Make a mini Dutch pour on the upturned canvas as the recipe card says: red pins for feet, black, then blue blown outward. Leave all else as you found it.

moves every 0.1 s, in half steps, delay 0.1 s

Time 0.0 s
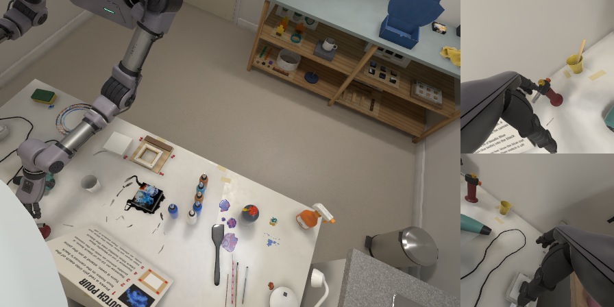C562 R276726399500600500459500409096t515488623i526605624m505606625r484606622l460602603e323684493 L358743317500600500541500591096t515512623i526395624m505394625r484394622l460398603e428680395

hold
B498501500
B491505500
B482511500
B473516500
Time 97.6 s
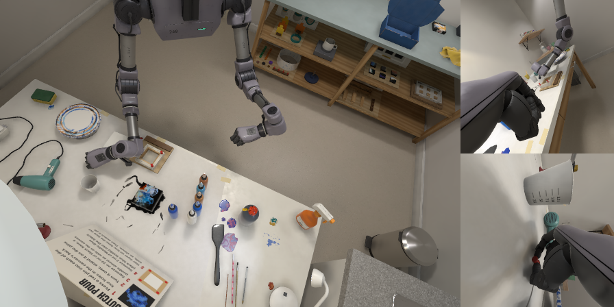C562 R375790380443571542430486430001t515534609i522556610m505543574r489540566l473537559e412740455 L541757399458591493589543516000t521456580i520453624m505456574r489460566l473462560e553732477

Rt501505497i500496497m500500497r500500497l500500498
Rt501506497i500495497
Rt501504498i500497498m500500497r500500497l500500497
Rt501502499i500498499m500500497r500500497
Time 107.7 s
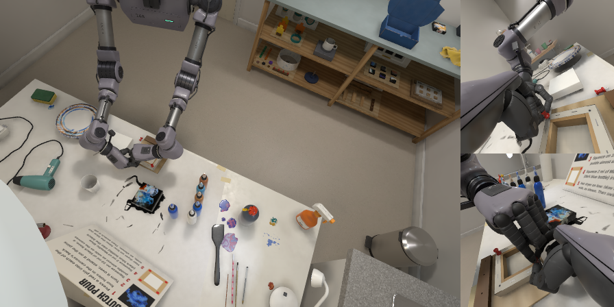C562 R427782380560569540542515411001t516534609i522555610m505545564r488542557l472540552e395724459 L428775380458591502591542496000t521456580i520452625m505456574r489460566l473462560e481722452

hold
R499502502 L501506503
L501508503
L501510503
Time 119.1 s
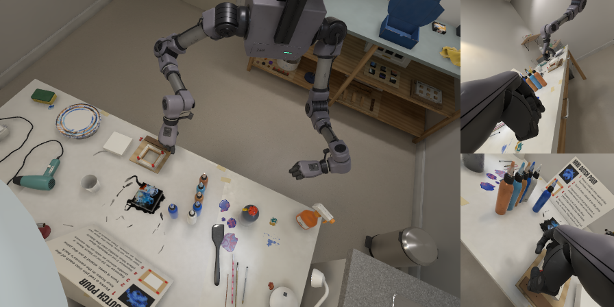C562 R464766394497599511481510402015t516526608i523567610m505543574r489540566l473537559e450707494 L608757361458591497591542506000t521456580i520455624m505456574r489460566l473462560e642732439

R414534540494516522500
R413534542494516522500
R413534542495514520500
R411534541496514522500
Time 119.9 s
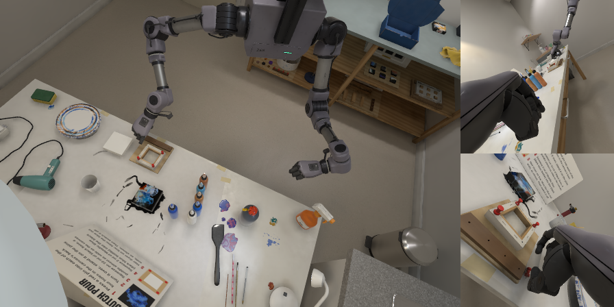C562 R426780411469595507460494409015t516526608i523567610m505543574r489540566l473537559e446696502 L608757361458591497591542506000t521456580i520455624m505456574r489460566l473462560e642732439

R482506509
R495502502499500502500
hold
hold
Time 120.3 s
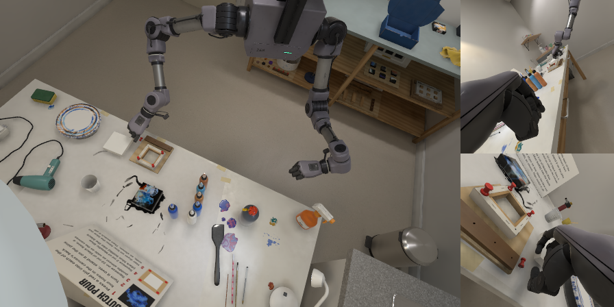C562 R423782413467594507458492409015t516526608i523567610m505543574r489540566l473537559e446697502 L608757361458591497591542506000t521456580i520455624m505456574r489460566l473462560e642732439

R500508500
R498516499
R498524499
R498530499
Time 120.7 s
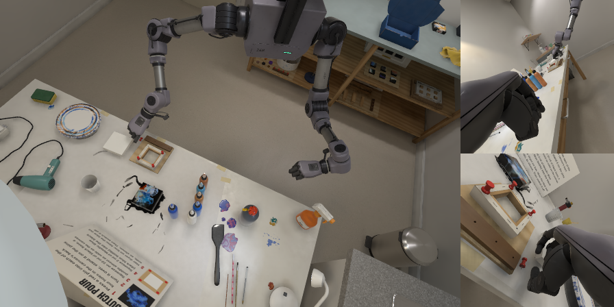C562 R422784412467594507458492409015t516526608i523567610m505543574r489540566l473537559e449702503 L608757361458591497591542506000t521456580i520455624m505456574r489460566l473462560e642732439

R499530497
R501526498
R500518500
R500510500
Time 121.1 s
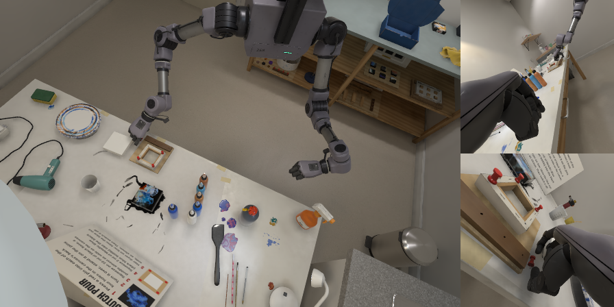C562 R422790412467594507458492409015t516526608i523567610m505543574r489540566l473537559e455710504 L608757361458591497591542506000t521456580i520455624m505456574r489460566l473462560e642732439

hold
hold
hold
hold
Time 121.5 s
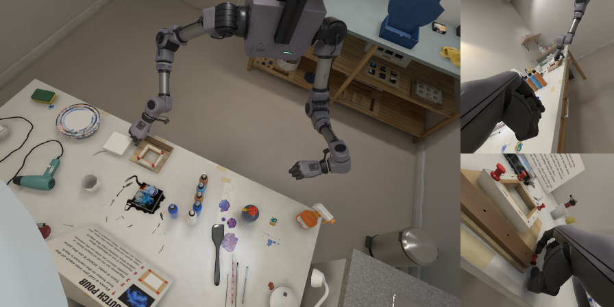C562 R422791412467594507458492409015t516526608i523567610m505543574r489540566l473537559e456710504 L608757361458591497591542506000t521456580i520455624m505456574r489460566l473462560e642732439

hold
R499500502
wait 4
R498504499
R498508499
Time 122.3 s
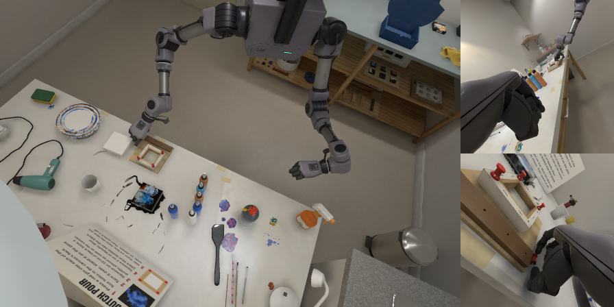C562 R422791412467594507458492409015t516526608i523567610m505543574r489540566l473537559e456711504 L608757361458591497591542506000t521456580i520455624m505456574r489460566l473462560e642732439

R500500500
hold
hold
hold
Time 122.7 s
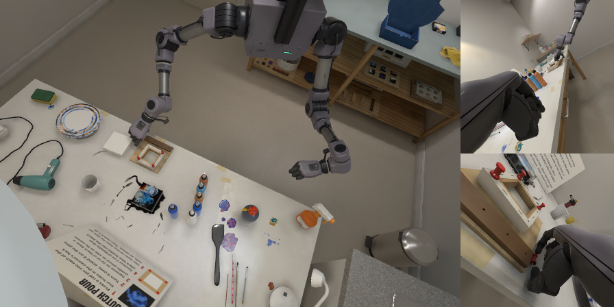C562 R422791412467594507458492409015t516526608i523567610m505543574r489540566l473537559e456710504 L608757361458591497591542506000t521456580i520455624m505456574r489460566l473462560e642732439

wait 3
Rt500504500i500496500
Rt500505500i500495500
Ri500495500
Ri500495500
Rt500501500i500495500
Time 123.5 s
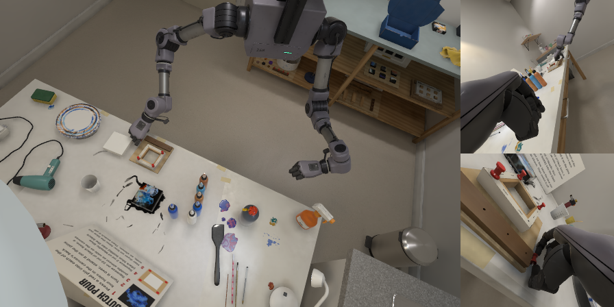C562 R422791412467594507458492409007t516530608i522561610m505543574r489540566l473537559e456710504 L608757361458591497591542506000t521456580i520455624m505456574r489460566l473462560e642732439

Rt500502500i500495500
Rt500500499i500499499
R499502502t501503498i500498498m500500498r500501498l500501498
Rt501505498i500496497m500500497r500500497l500500497
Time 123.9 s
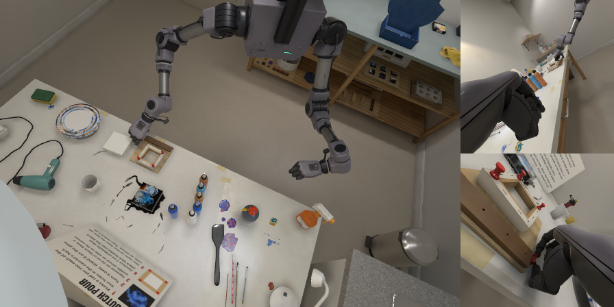C562 R422791412467594507458492409006t516530608i522559609m505543573r489540565l473538559e456710504 L608757361458591497591542506000t521456580i520455624m505456574r489460566l473462560e642732439

Rm500500497r500500497
Rt500506499i499494498m500500497r500500497l500500498
R500502500t500506498m500500497r500500497l500500498
Ri499494498m500500497r500500497l500500498
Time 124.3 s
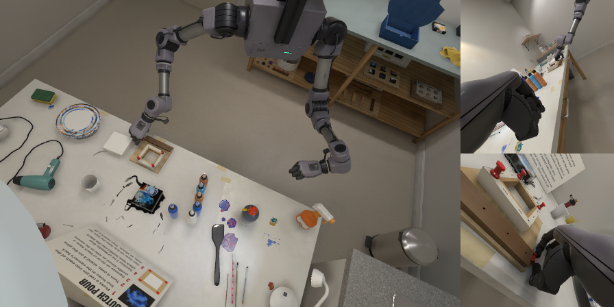C562 R422792412467594507458492409000t516535607i522554607m505544569r489540561l473538556e456711504 L608757361458591497591542506000t521456580i520455624m505456574r489460566l473462560e642732439

R500502500t501503499i500496499m500500497r500501497l500500498
R500500500t500498503i500502503m500500506r500500506l500500505
Rt499501503i500500503l500500505
Rt499503502i500498502
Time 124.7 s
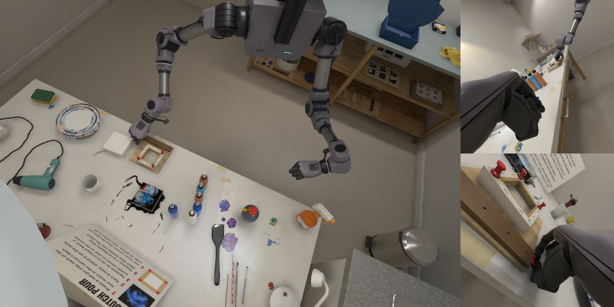C562 R422791412467594507458492409000t516537608i521552609m505543573r489540564l473537559e456711504 L608757361458591497591542506000t521456580i520455624m505456574r489460566l473462560e642732439

Rt500504501
Rt500505500
Rt500502499i500499500
R499498502t501504498i500496498m500500498r500500498l500500499
R499494502t501506496i499493496m500500497r500500497l500500497
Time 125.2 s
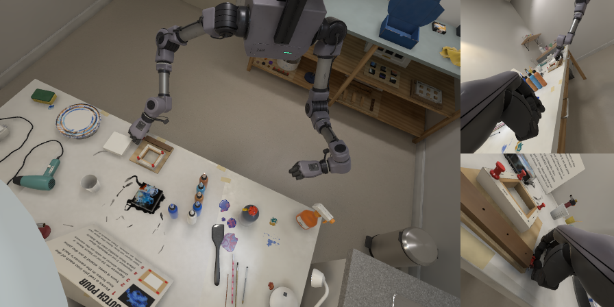C562 R422791412467594507458492409000t515540609i521551609m505543574r489540566l473538559e455710504 L608757361458591497591542506000t521456580i520455624m505456574r489460566l473462560e642732439

R498486499t501507496m500500497r500500497
R495480491500502500500m500500497r500500497l500500498
R490482475500506500500t502506497m500500497r500500497l500500498
R487490458500510500500m500500497r500500497l500500498
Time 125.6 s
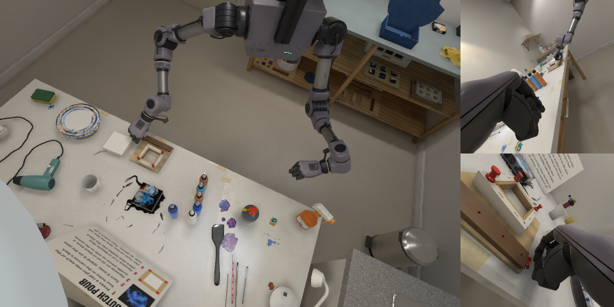C562 R421788411467594507457492410000t514541608i521549609m505544570r489540562l473538556e453709502 L608757361458591497591542506000t521456580i520455624m505456574r489460566l473462560e642732439

R489498450500512500500m500500497r500501497l500500498
R489504454500512500500i500495497m500500497r500501497l500501498
R493512470500508500500t501501499i500499499m500500497l500501498
R498520486m500501498r500501499l500501499
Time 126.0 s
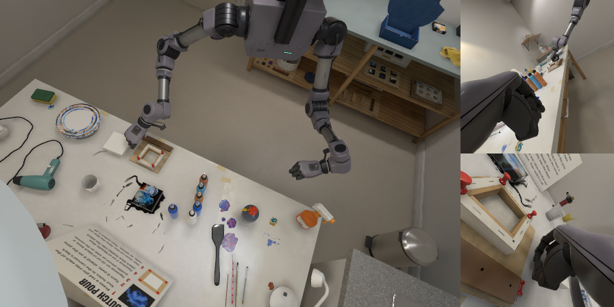C562 R418788401468594510450492414000t515541608i521549609m505544566r488541558l473538553e459718494 L608757361458591497591542506000t521456580i520455624m505456574r489460566l473462560e642732439

R503518495t501501499i500499499m500500501r500500501l500501500
R505510498m500500502r500500502l500500501
R504504497m500500502r500500502
Rm500500502r500500502l500500501
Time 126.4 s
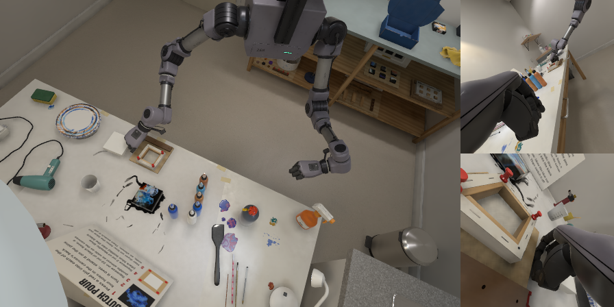C562 R419791400468594510449492414000t515540608i521550609m505544566r488541559l473539553e462721492 L608757361458591497591542506000t521456580i520455624m505456574r489460566l473462560e642732439

Rl500500501
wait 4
R503502499
hold
Rt501501499i500499499
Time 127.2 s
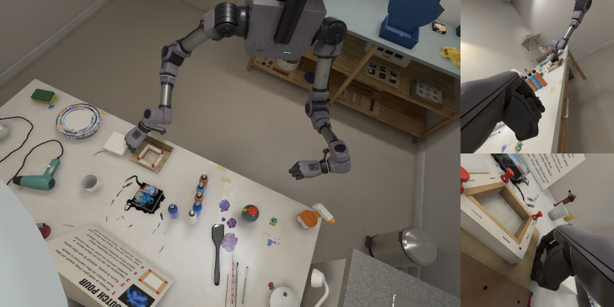C562 R419791400468594510449492414000t515540608i521550608m505544568r488541560l473539555e462721492 L608757361458591497591542506000t521456580i520455624m505456574r489460566l473462560e642732439

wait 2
R503500499i500499500
R505500498
R509500495
R512500495
R511500496
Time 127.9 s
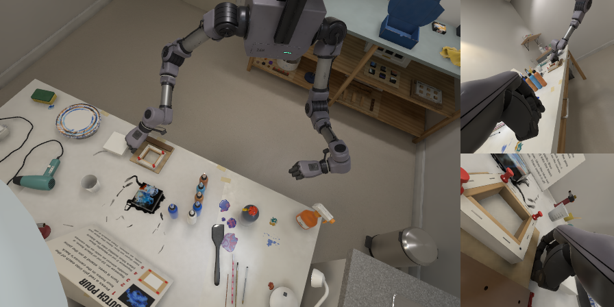C562 R420791399468594510449492414000t515540608i521550609m505544568r488541560l473539555e463722492 L608757361458591497591542506000t521456580i520455624m505456574r489460566l473462560e642732439

R511500496
R511500496
R512500495
R509502495
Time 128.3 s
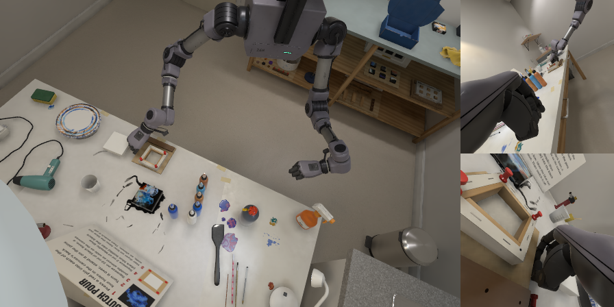C562 R422791399468594510449492414000t515540608i521550609m505544568r488541560l473539555e464723492 L608757361458591497591542506000t521456580i520455624m505456574r489460566l473462560e642732439

R505502498
hold
hold
R499496502
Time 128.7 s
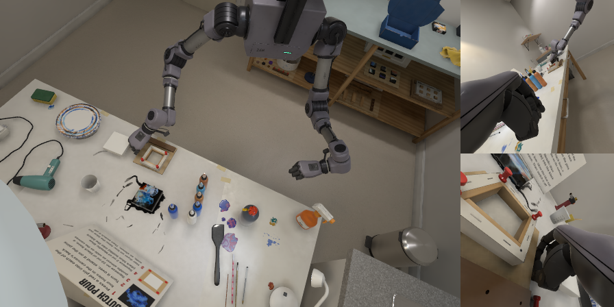C562 R423791398468594510449492414000t515539608i521550609m505544568r488541560l473539555e465724491 L608757361458591497591542506000t521456580i520455624m505456574r489460566l473462560e642732439

R497490505t500499500i500501500m500500501r500500501l500500501
R495482511t500493502i501509501m500500503r500499503l500499503
R496476518499496502500t500487502i501516501m500500505r500499505l500499504
R501476530499486502500t500487500i501515500m500500505l500499504
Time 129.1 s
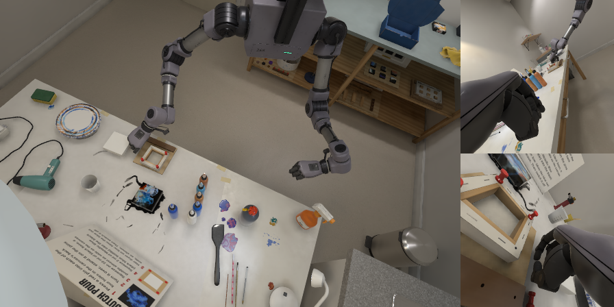C562 R423788400468594509450491414003t515533609i522559610m505544571r489540563l473538557e461719495 L608757361458591497591542506000t521456580i520455624m505456574r489460566l473462560e642732439

R508484542502478501500t501492499r500500503
R512494548502472501500t500497499i500503500
R513500546500470500500
R511502537501478498500
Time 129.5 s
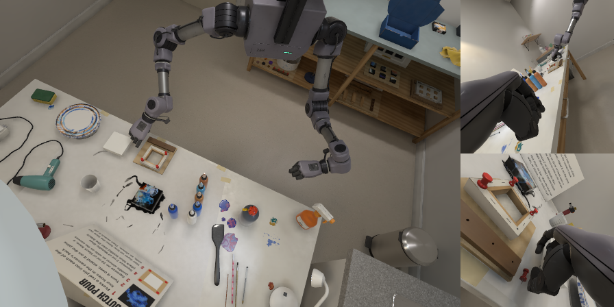C562 R425786410465594503468491406015t515525608i523567610m505544574r489540566l473537560e451704504 L608757361458591497591542506000t521456580i520455624m505456574r489460566l473462560e642732439

R508502524501486498500
R505502512499492497500
hold
hold
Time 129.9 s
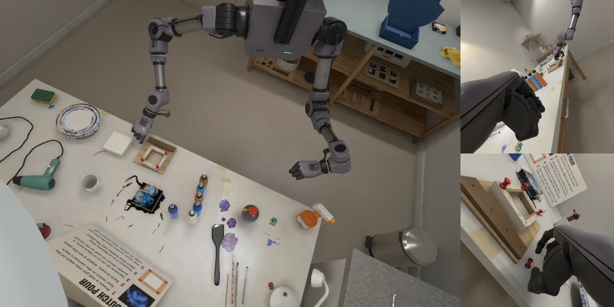C562 R426786413466594501475492404015t515525608i523567610m505544574r489540566l473537560e448699505 L608757361458591497591542506000t521456580i520455624m505456574r489460566l473462560e642732439

hold
R498504499
R498510499
R498516499
R498520499500502500500
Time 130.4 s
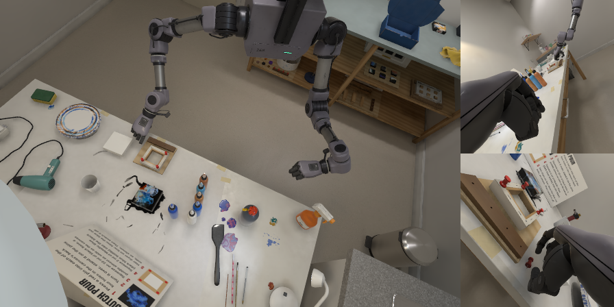C562 R426788413466594501475492404015t515525608i523567610m505544574r489540566l473537560e450702506 L608757361458591497591542506000t521456580i520455624m505456574r489460566l473462560e642732439

R500516500
R502512501
R500506500
hold
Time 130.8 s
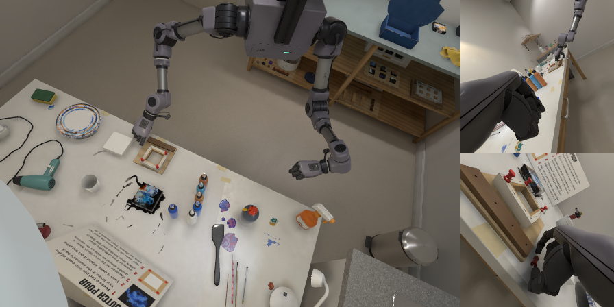C562 R426791413466594501474492404015t515525608i523567610m505544574r489540566l473537560e453706506 L608757361458591497591542506000t521456580i520455624m505456574r489460566l473462560e642732439

hold
hold
hold
R500502500
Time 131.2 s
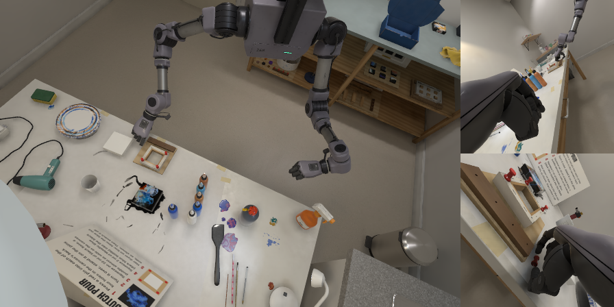C562 R426791413466594501474492404015t515525608i523567610m505544574r489540566l473537560e453706506 L608757361458591497591542506000t521456580i520455624m505456574r489460566l473462560e642732439

R500506500
R500508500
R500500500
Rt501500501
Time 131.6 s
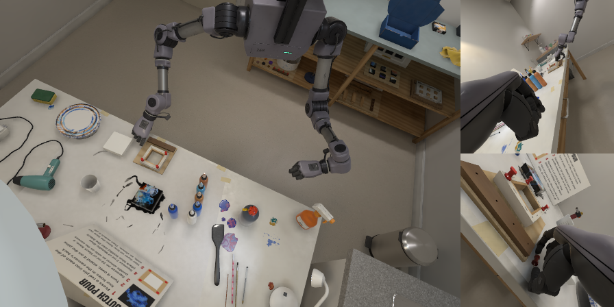C562 R426791413466594501474492404015t515525608i523567609m505544574r489540566l473537560e454707506 L608757361458591497591542506000t521456580i520455624m505456574r489460566l473462560e642732439

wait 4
Ri500499500
Rt500504500i499496500
Rt500505500i499495500
Ri499495500
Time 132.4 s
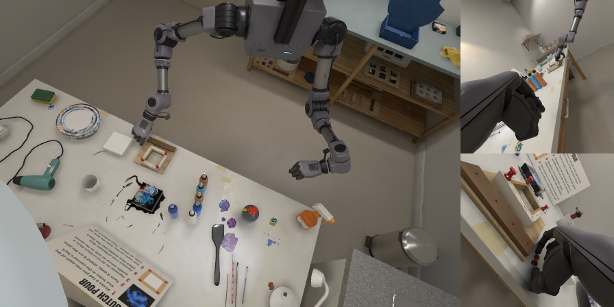C562 R426791413466594501474492404012t515527608i523565610m505544574r489540566l473537560e454707506 L608757361458591497591542506000t521456580i520455624m505456574r489460566l473462560e642732439

Ri499495500
Ri499495500
R500502500t500498500i500499500
Rt501501499i500498499m500500499r500500499l500500499
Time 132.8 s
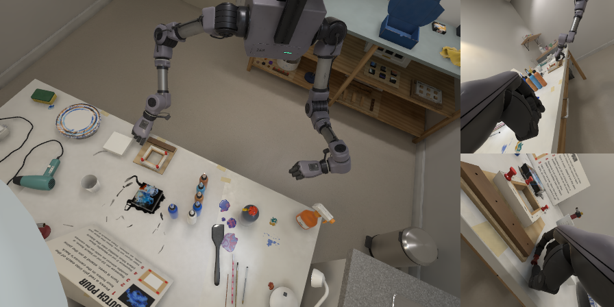C562 R426791413466594501474492404008t515529608i522560610m505544574r489540566l473537560e454707506 L608757361458591497591542506000t521456580i520455624m505456574r489460566l473462560e642732439

Rt501505498i500497497m500500497r500500497l500500497
Rt501506498i500496497
Rt501507498i500494498m500500497r500500497l500500497
Rm500500497r500500497l500500498
